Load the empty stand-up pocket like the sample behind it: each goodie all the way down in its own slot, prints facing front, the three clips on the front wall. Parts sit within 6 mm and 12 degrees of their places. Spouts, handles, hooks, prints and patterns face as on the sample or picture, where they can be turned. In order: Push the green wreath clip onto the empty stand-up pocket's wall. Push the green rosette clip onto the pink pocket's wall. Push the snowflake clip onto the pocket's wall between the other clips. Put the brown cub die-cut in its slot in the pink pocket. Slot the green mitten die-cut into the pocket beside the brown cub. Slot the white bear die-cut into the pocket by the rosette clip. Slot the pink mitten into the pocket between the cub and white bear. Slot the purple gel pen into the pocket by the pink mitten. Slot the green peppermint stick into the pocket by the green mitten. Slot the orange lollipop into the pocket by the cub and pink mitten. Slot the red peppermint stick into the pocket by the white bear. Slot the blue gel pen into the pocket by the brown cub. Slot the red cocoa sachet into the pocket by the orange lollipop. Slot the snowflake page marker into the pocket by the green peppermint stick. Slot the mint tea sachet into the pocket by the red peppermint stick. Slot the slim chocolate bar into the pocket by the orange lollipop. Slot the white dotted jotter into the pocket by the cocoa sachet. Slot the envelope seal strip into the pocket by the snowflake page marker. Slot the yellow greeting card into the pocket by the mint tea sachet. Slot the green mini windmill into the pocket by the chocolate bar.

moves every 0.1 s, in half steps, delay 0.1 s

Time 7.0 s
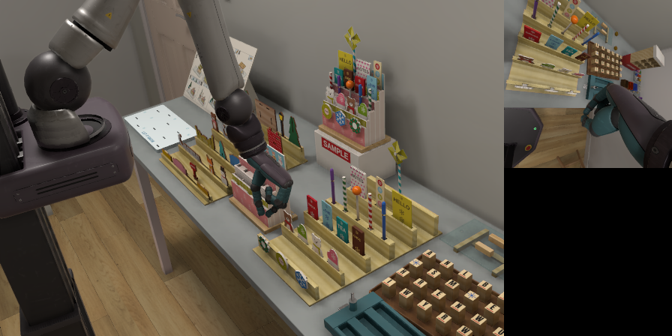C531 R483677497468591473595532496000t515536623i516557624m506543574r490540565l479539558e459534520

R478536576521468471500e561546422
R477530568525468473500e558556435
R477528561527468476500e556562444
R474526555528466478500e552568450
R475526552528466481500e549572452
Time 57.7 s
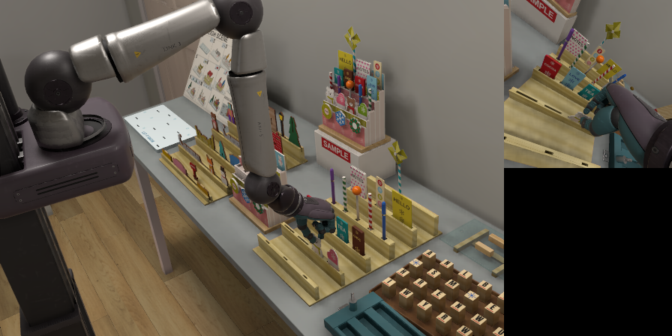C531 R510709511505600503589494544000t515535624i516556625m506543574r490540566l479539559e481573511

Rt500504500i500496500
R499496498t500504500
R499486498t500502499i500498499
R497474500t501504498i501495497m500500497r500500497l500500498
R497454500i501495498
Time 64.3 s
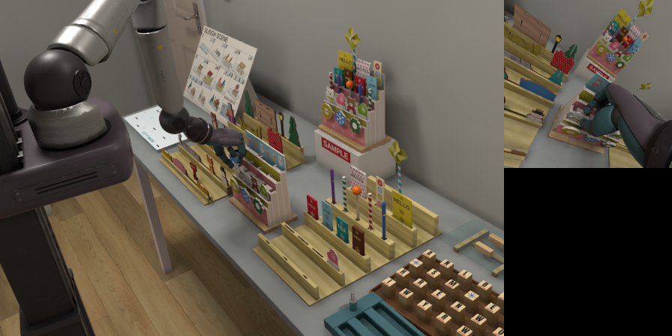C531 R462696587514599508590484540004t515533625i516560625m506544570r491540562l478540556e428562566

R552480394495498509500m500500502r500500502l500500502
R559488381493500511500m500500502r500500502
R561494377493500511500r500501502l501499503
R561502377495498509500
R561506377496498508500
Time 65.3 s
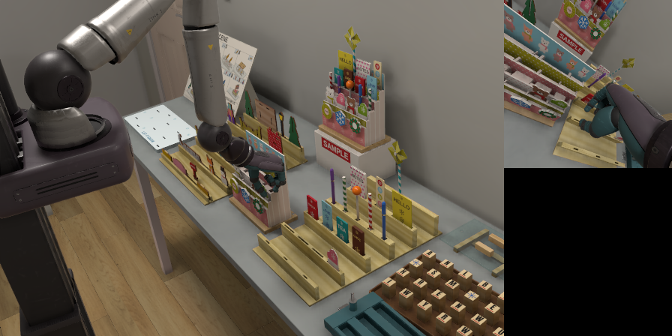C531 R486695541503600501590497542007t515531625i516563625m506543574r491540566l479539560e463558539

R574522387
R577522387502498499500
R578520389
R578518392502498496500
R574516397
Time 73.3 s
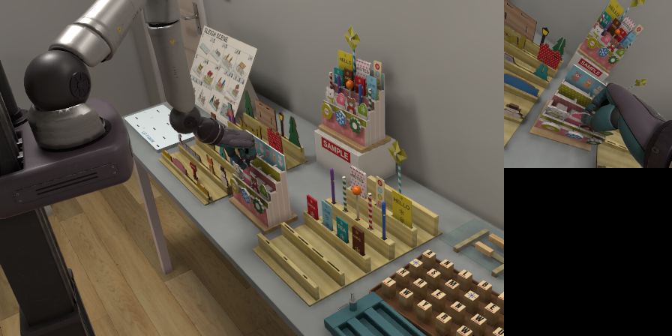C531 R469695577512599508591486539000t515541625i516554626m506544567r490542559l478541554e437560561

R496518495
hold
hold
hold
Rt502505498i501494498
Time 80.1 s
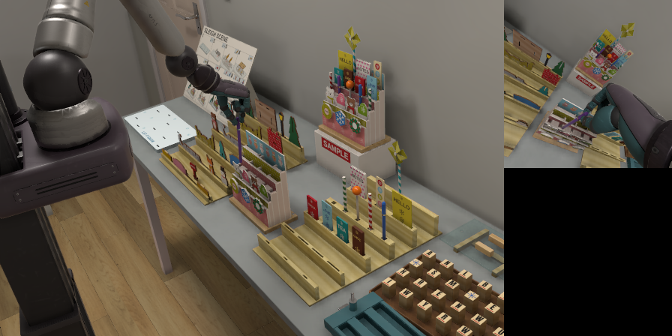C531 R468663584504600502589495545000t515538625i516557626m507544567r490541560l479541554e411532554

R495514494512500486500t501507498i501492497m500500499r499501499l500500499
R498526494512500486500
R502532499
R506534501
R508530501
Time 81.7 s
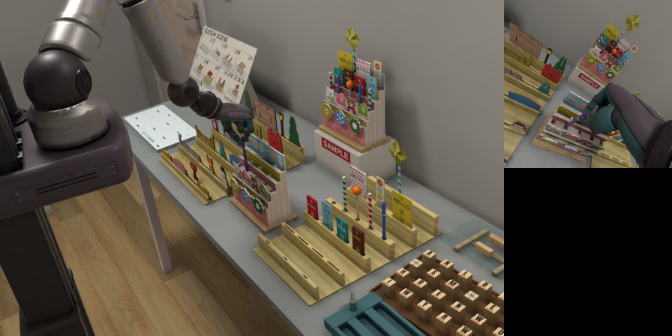C531 R470680585511599508589487544000t515537625i516557626m507545566r490542559l478541553e418548564

R496544495
hold
hold
R499500498
hold
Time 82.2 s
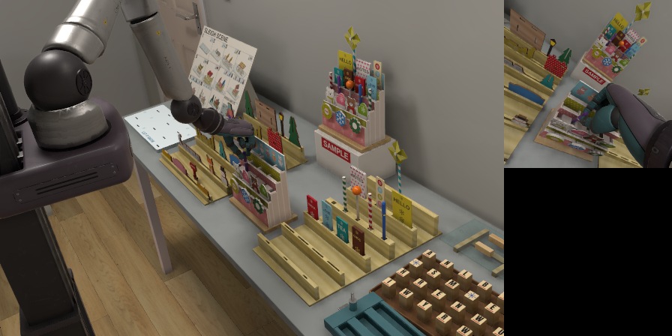C531 R469689585511599508589486544000t515537625i516557626m507545566r490542559l478541553e420557567

hold
Rt501504499i501496499
R498500497t500499500i500499500
R496496495t500498500i500502500
R496492495t500496500i499504500
R495482494t500492499i499508499m500500502r500500502l500500501
R497470492t500499500i500501500m500499503l500500502
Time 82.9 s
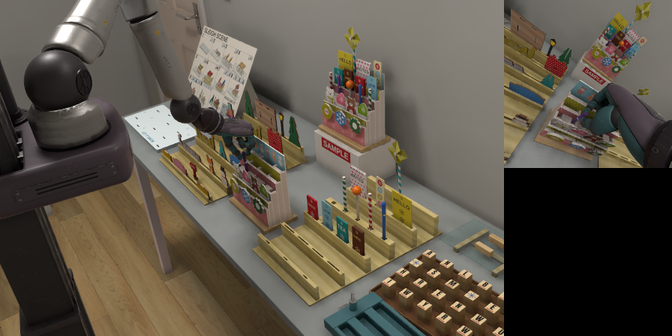C531 R469689585511599508589486544003t515534625i516560626m507545566r490542559l478541553e420557567

R502454480t500495500i499505500m500498504r500500503
R516444465498500501500i500503500m500499505r500500503l500500502
R543440444m500500504
R567442430498500504500r500500502l500500502
R590454423498500504500m499500502r500500502
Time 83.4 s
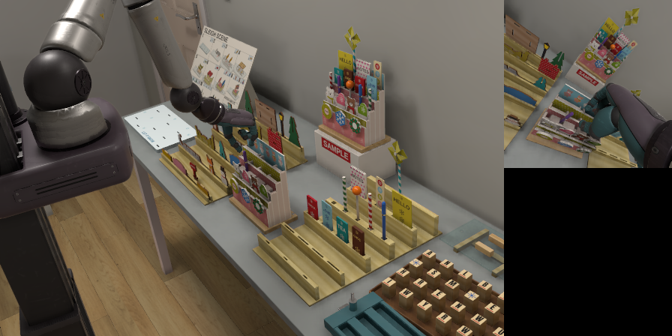C531 R473679579511599507589487544011t515528625i515565626m507543573r490541563l478541556e421548562

R602464423498500504500
R609480425497500502500l501500501
R613490430r500499501
R614502435497500502500
R615512436r500499501l500499501
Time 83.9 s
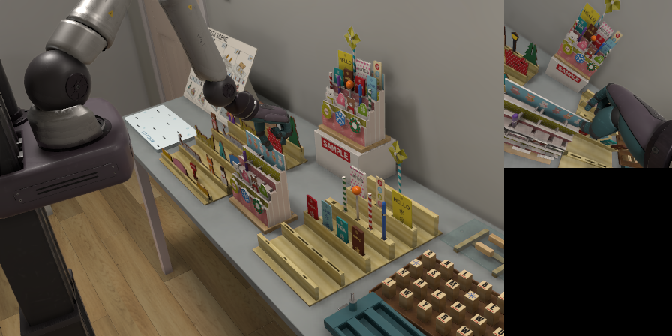C531 R495674564508600505589490545011t515528625i515566626m506543574r490541565l478540558e441541548

R615522439498500504500
R614530442
R614538447498500501500l501499501
R606542454498500501500
R589544461
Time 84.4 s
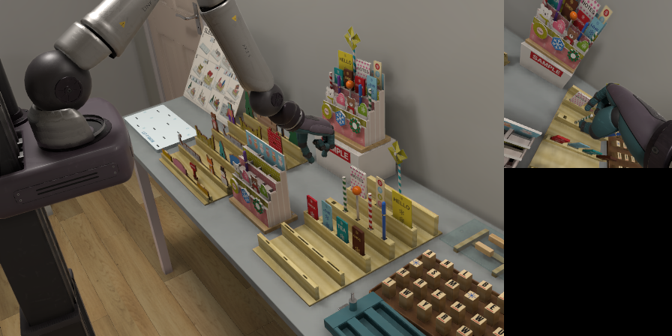C531 R519680552506600503589493545011t515528625i515566626m506543574r490540566l479539560e461546533

R570542469498502501500
R547534479
R527526486
R512514493500500500500
hold
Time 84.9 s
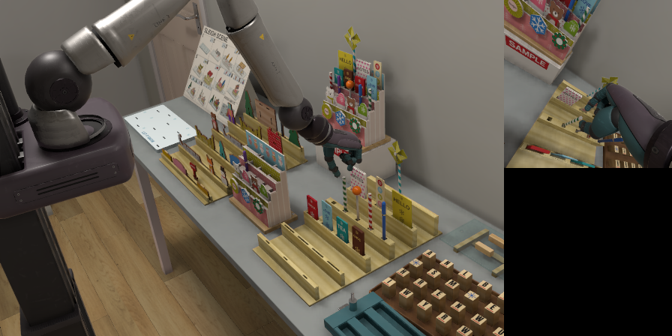C531 R532688547505600502590494544011t515528625i515566626m506543574r490540566l479539560e471556524

R502500499
hold
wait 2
R498514497
R496528495t500506500i500494500e507528509
R496534495e507532512
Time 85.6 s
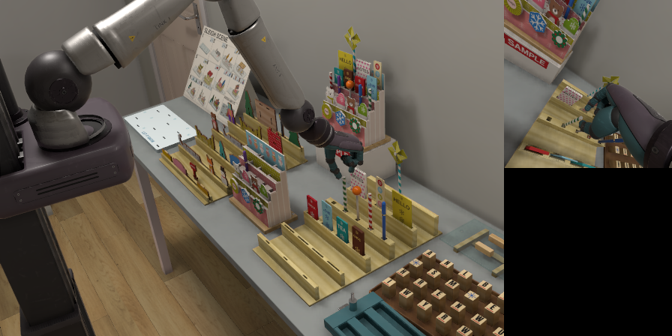C531 R532689547505600502589494544011t515528625i515566626m506543574r490540566l479539560e472558524

R498526497t500506500i500494500e506526508
Rt501505500i501494500e504516505
R499504498500500500500t501505500i501494500
Rt500505500i501494500
R499498498t500502500
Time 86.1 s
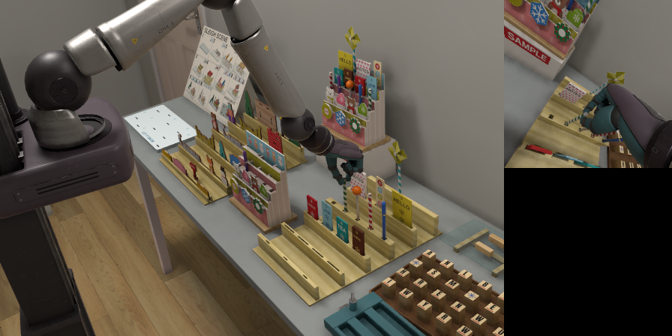C531 R532694547505600502589495544000t515537625i516557626m506543574r490540566l479539560e473562526

R499488498t500505498i501494498m500500499r500500499l500500499
R499474498t501506497i501493497m501500497r500500497l500500497
R499452498t501509497i501491497l501500497
R494436499i501492498m500500497r500500497
R474426502m500500497r500500497l501501498
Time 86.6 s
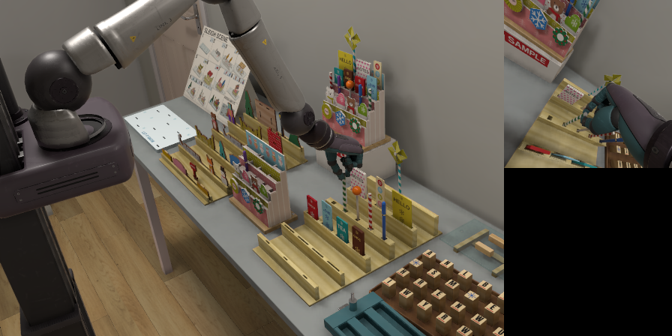C531 R532689547505600502589495544000t515537624i516555626m507543572r490540563l479539557e472559525

R449424506502500499500t501506499i501493498m500500497
R423426509r500501498
R408430508503500498500m500501499l500501499
R398434506t501507498
R394438504
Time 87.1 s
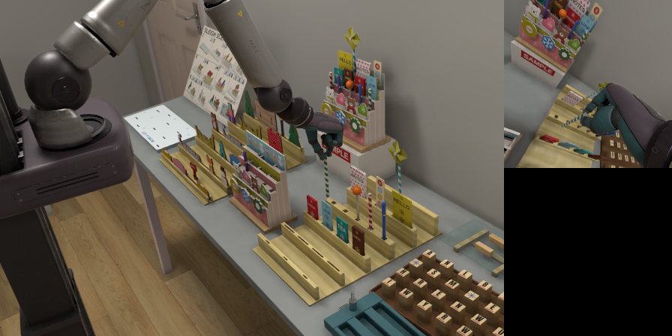C531 R519674548506600504589493544000t515537625i516554626m506544568r490541561l479540555e463544527

R393442502
R393444502e417438524
R394452506498500501500t501508498i501493498
R397462517i501492498m500500499r500501499
R412482527497500502500l500500499
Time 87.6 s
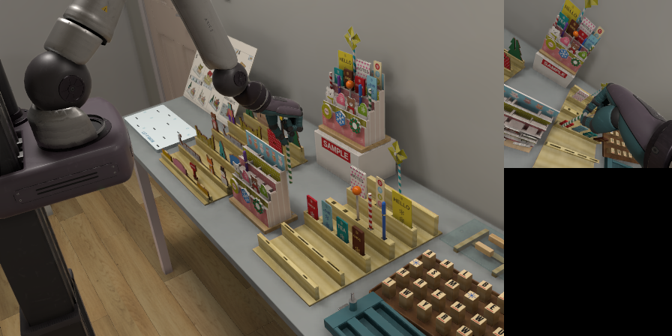C531 R497662550506600504589493544000t515537625i516555626m506544568r490541560l479541555e446530532

R432500533t501507498
R458512530498498504500t501507498i501493498
R476516521t501507498i501494498l500500501
Rm500500501r500500501
R496506501
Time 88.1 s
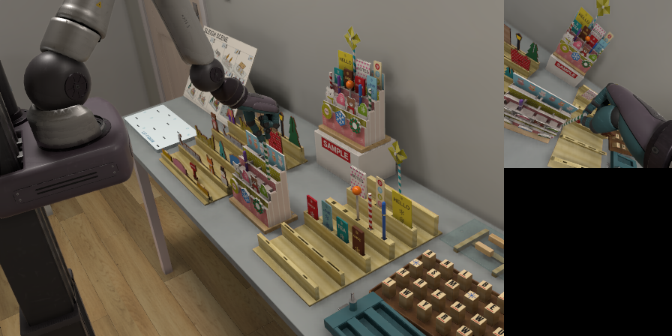C531 R486663556505600502589495545000t515536625i516553626m506544567r490542560l478541554e436528539

hold
hold
hold
R500502497498500501500
R503508498
R506520498
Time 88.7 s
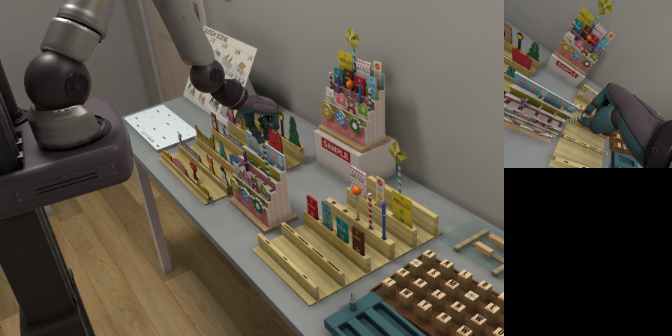C531 R486663556504600502589496545000t515535625i516552626m506544568r490542561l478541555e436528540

R507530499500500503500
R507534502
R507530502
R506526501
R502522499
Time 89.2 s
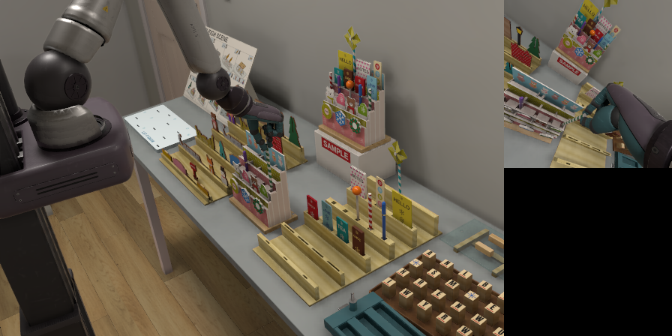C531 R487669557502600501589497545000t515535625i516552626m506544568r490542561l478541555e440533542

hold
R499506498
hold
hold
Rt502509498i501497499
hold
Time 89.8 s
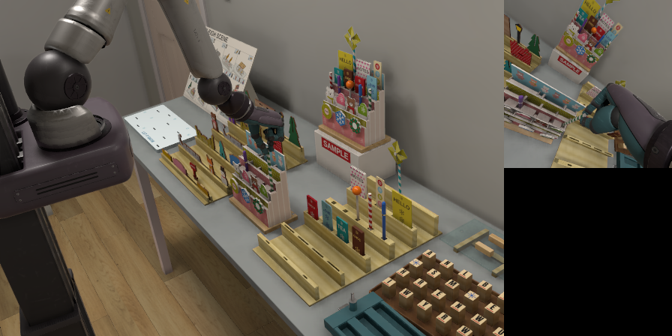C531 R487672557503600501589497545000t515535625i517552626m506544568r490542561l478541555e442536544

R499514496
R496542495
R496568495
R498582497
R498574497
R498554497
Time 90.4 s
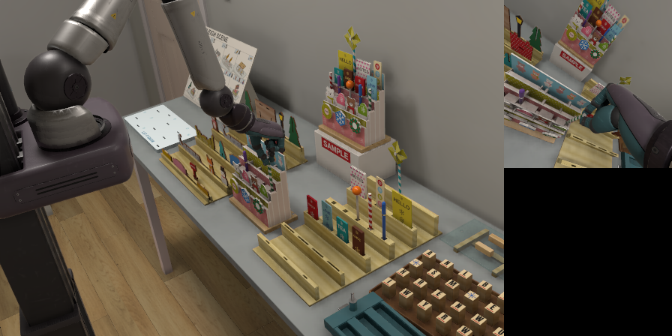C531 R487681557502600501589497545000t516535626i517552626m506544568r490542561l478541555e446545547

R498530497
hold
hold
hold
Rt501507498i500498499
R498498497t500502499i500499500
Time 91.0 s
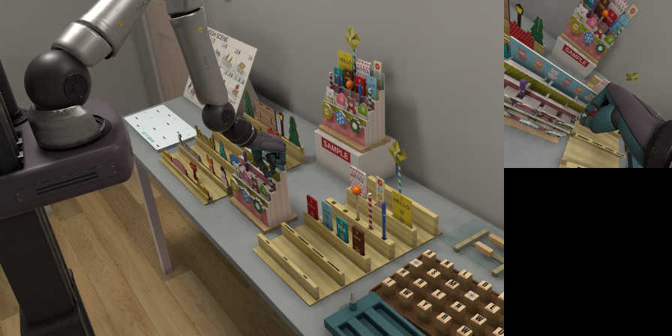C531 R487689557503600501589497545000t516535626i517552626m506544568r490542561l478541555e448552550

R496496495t500499500i500501500
R496492495t500497500i500503501
R495480494t500495500i499505501
R497470492t500500499i499505500m500500502r500500501l500499501
R509458483500500497500t500495499i499509500m500500503r500500502l500500502
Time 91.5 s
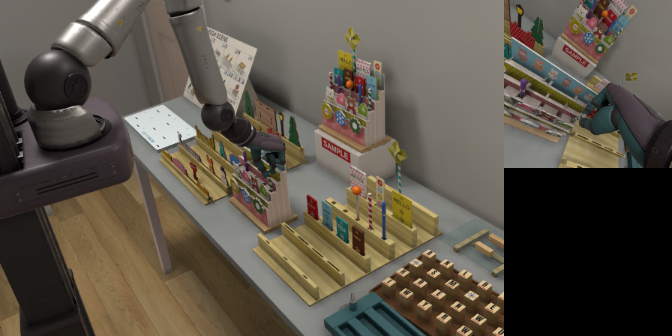C531 R487688556503600501589497545002t515532626i517554626m506544568r490542561l478541555e448551550

R530456470502500496500t500486499i498522500m500500504l501499503
R565462457504498495500t500488499i499519499m500500503r500500502
R595474449505496494500t500493500i499511499r500500502l501499502e556490439
R616488448504496492500t500499500i500502499m500500502e568508435
R624500452505496491500r500500502l500500501e569520436
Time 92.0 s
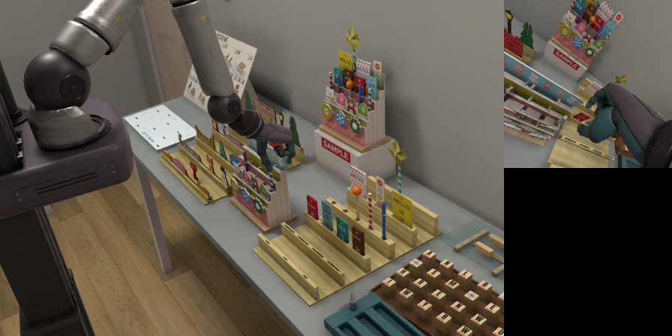C531 R495680551505600503589494546024t515520624i515574626m506544573r490542563l479539558e452545542

R624510457505496491500r500499501l500500501
R624516457505496491500
R621524460504496492500r500499501
R615530459504496492500
R597534465504496492500
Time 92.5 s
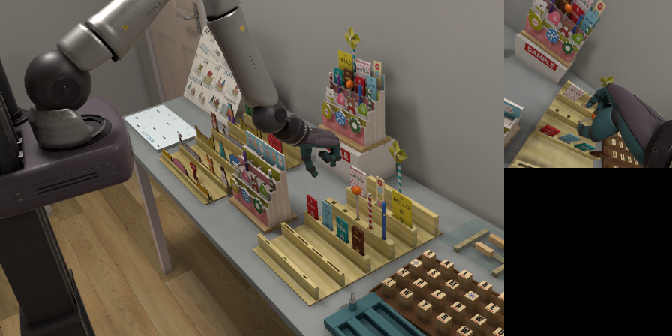C531 R522682542511599506587487548024t515520625i515574626m506544574r490541565l479539559e467551528

R576534471
R548530480504498495500
R527526486
hold
hold
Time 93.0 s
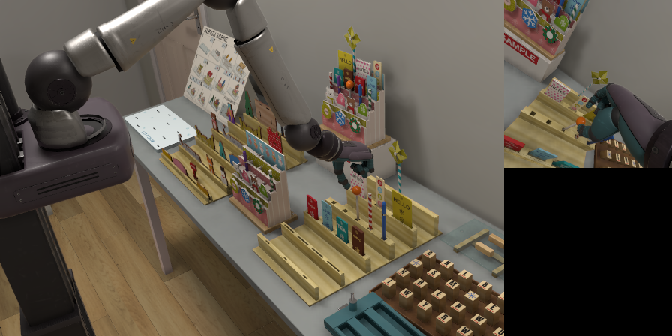C531 R538689537515599509585483550024t515520625i515574626m506544574r490540566l479539559e476562519

hold
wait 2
R499500498
R497500500
hold
hold
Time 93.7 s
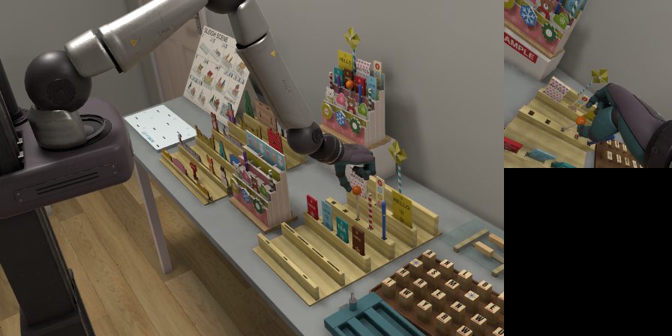C531 R538690537515598509585482550024t515520625i515574626m506544574r490540566l479539559e476563519

hold
hold
R498512491
R497522487
R497524487
R498516491t500506500i500494500
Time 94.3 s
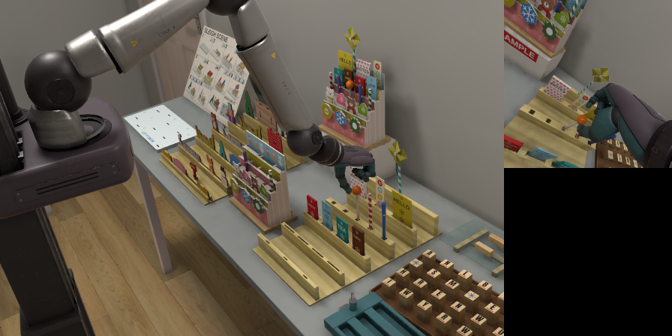C531 R538692536515598509585483550024t515520625i515574626m506544574r490540566l479539559e477564519

hold
R499504498t500506500i500494500
Rt500505500i500494500
Rt500505500i500494500
Rt499505500i500494500
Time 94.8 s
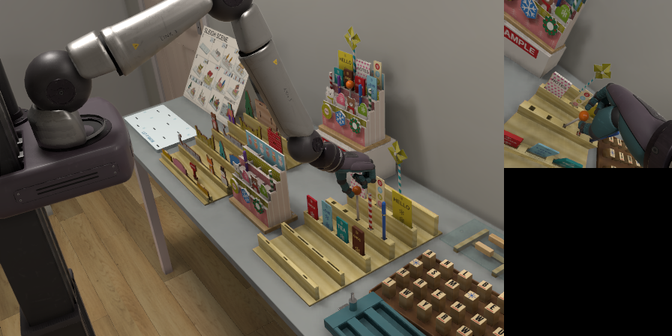C531 R538695535515598509585482550013t515527625i515567626m507544574r490540566l479539559e477566519

Rt500505500i501494500
R498488497t500504499i500495499
R498474497t501505498i501494498m500500497r500500497l500500498
R499452498
R494434499m500500497r500500497l501500497
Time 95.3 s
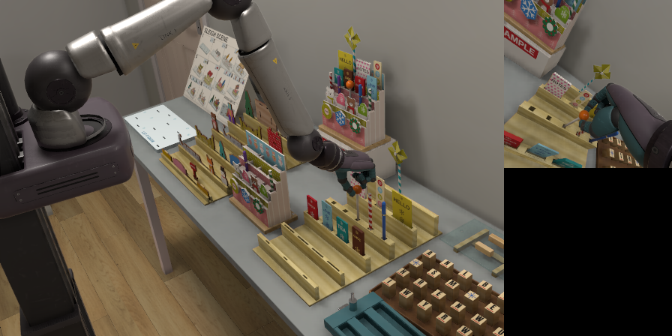C531 R538693535515598509585482550009t515529625i515563626m507544574r490540565l479539559e477565518

R474416500m500500497r500500497
R449406499500498497500m500500497l501501498e456410509
R421404508502498496500m500500497r500501498l500501498
R402408518m500500497
R392414530503500498500r499501498l500501498
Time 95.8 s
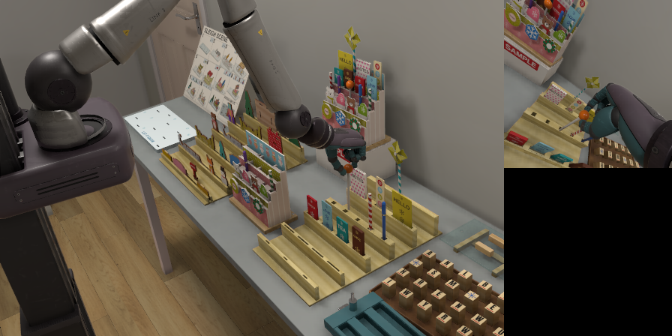C531 R532677535517598509584481550009t515529624i516562626m507544569r491541561l479540555e470549519

R388422539503500498500
R388430549
R387438557
R387448567500500500500
R386458575
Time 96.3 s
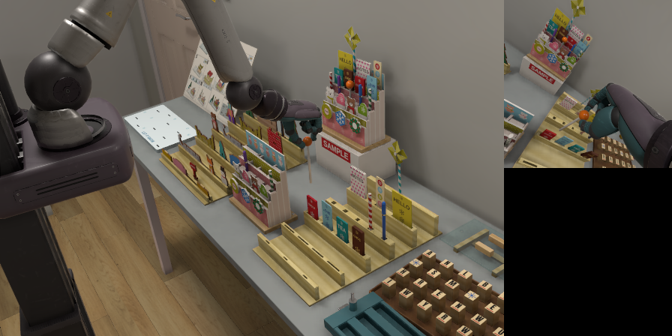C531 R509660544519598511584478550009t515529624i516563626m507544567r490541559l479541553e453532526

R388474581498500501500
R393488588498500504500
R400508590e411502571
R409522588498500504500e419518575
R425536576498500504500
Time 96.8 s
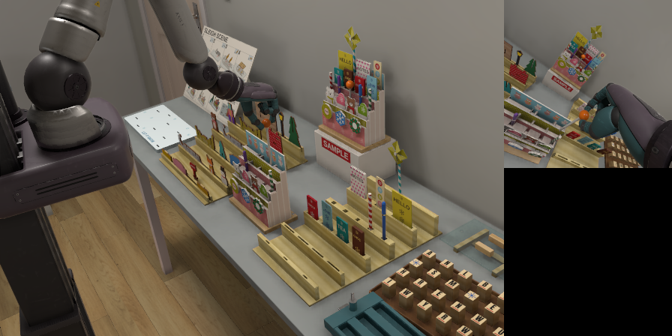C531 R486655562517598510584480550009t515529624i516563626m507544567r490541559l479541553e433525538

R444542558
R465540537500500503500
R482532519
R492518506
R496508501
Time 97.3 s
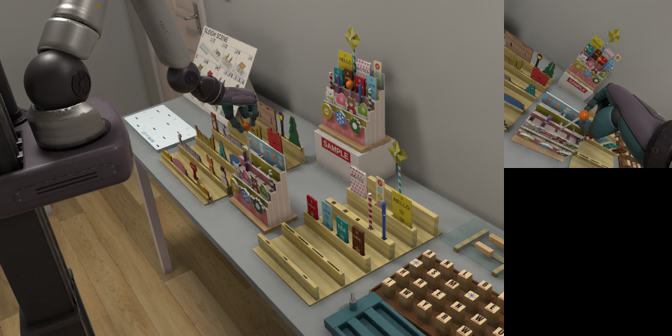C531 R474663574515598509585482550009t515529624i516563626m507544567r490541559l479541553e425532550

hold
hold
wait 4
R502498496
hold
hold
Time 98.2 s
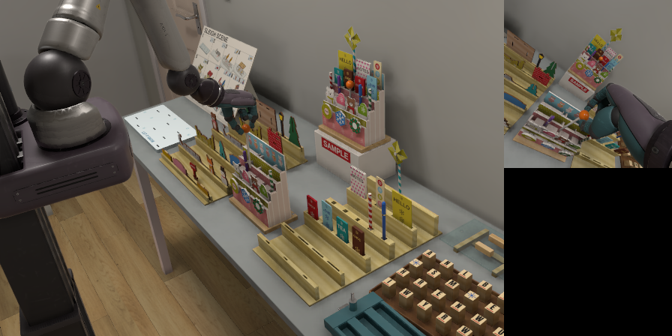C531 R474664574515598509585482550009t515529624i516563626m507544567r490541559l479541553e425533550

R499498496
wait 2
R498504497498500497500
R496510498497500492500
R499520498495500491500
R503530500
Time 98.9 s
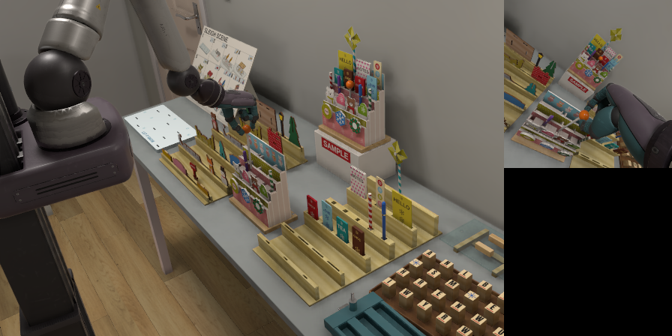C531 R474665574516598508585482550009t515529624i516563626m507544567r490541559l479541553e424534552

R510532503499500498500
R510532503
R508526501
R502522499
R499514498
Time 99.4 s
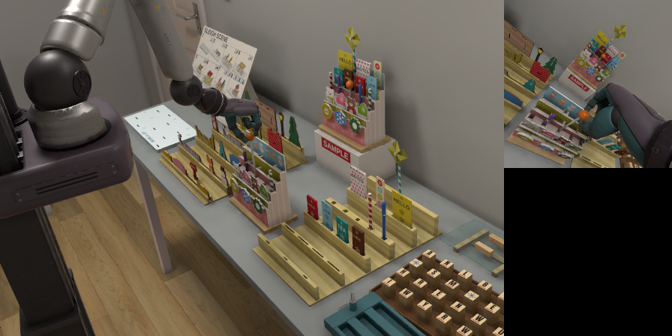C531 R476671575519598507584481550009t515529624i516563626m507544567r490541559l479541553e426540556

hold
hold
hold
R496528495507500489500
R492556493513500477500
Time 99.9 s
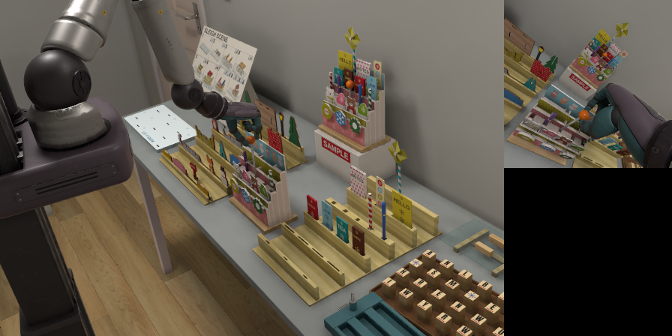C531 R476673575519598507584480550009t515529624i516563626m507544567r490541559l479541553e427542557

R488582491517500469500
R489582493518500468500
R492564493513500477500
R495542494
R499520496504500495500
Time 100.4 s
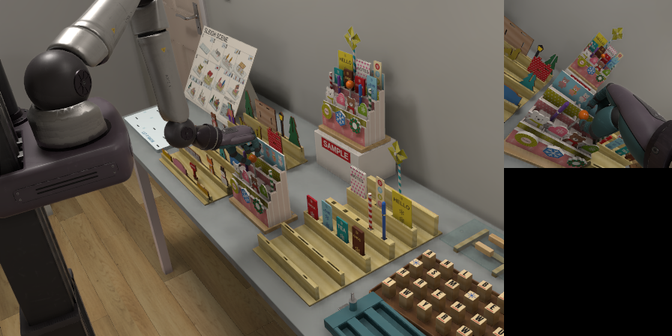C531 R475688575536592517579460547008t515530624i516562626m507544566r490541559l479541553e427566568

R499508496
hold
hold
Rt501503500i500496499
R498498497t500501500i500499500
R498496497t500499500i500501500
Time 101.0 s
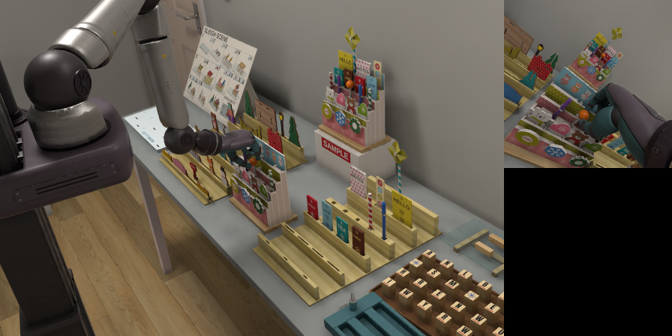C531 R475690574537591518578459547008t515530624i515563626m507544566r490541559l479541553e427570569

R496492495t500497500i500503500
R494482495t500495500i500505500
R493470491t500499500i500502500m500500502r500500502l500499501
R502454480500500503500t500502500r500498503l500500502
R519446465498500507500t500502500r500498503l500500503
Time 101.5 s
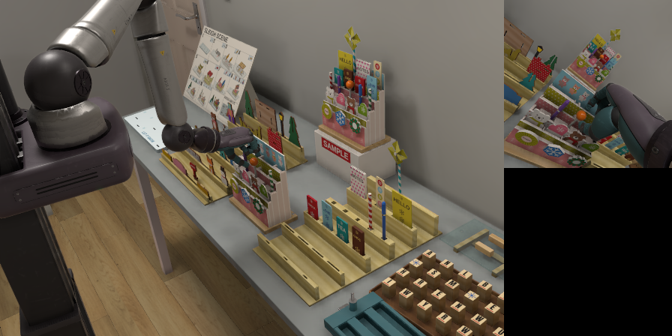C531 R474687574537591518578459547014t515526624i515567626m507544567r490541560l478540554e426567569

R547442446496502511500m500500502r500499503l500500503
R569448429494502512500e552434452
R587458420495504514500m500500502r500500502l500500502e566446444
R596470418495504514500m499500502r500500502l500500501
R603484420494504515500i500499499m499500502
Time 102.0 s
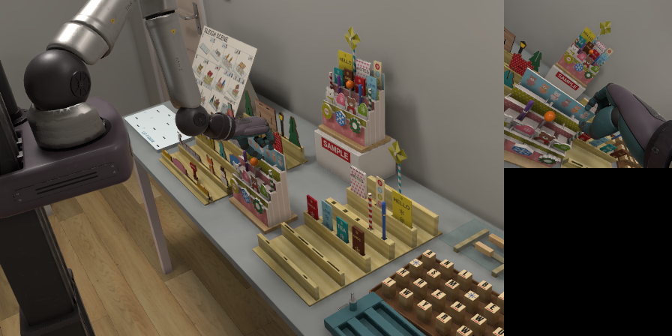C531 R486677562530594514582467547012t515528624i515566626m507544570r490539564l478540558e434554561

R606492425494502515500m500500502l501499501
R609502425493502513500m500500502r500501501
R610508427494502512500i499500500m500500502
R610514430494504512500m500500502l500499501
R611518431495504514500
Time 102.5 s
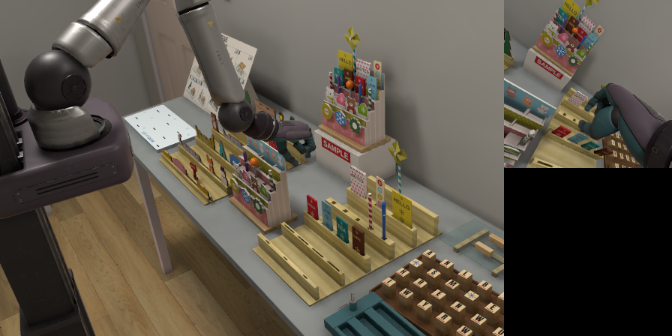C531 R509677546521597509585477547012t515528624i515566625m506544573r490540566l479540559e452550546

R611520431494504515500e572516424
R611522434494502515500
R608522437493502513500
R603526440494502512500
R590528446496502511500
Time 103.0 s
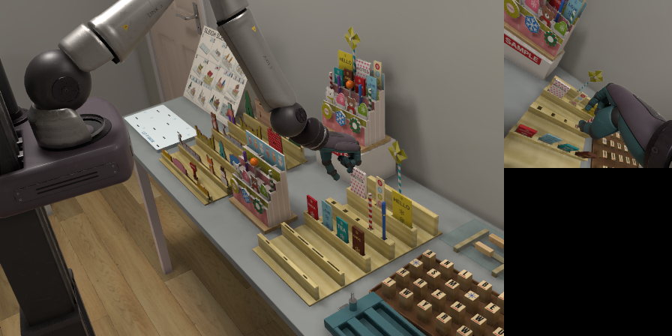C531 R532682533510599504588489546012t515528624i515566625m506544574r490540566l478539560e467553529

R570528456496502508500
R545526470498502507500
R525522483
R509514493
hold
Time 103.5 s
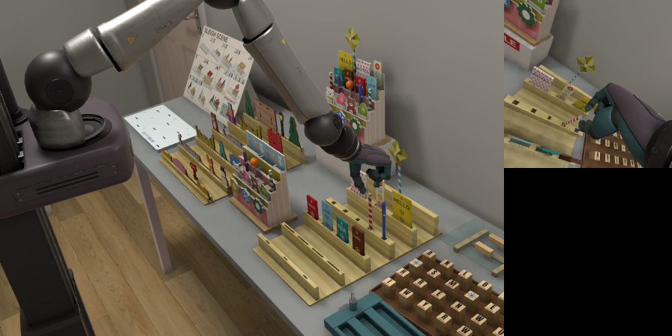C531 R544687525504600502589495545012t515528624i515566625m506544574r490540566l478539560e477559514

hold
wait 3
R497500500
R497500502
hold
hold
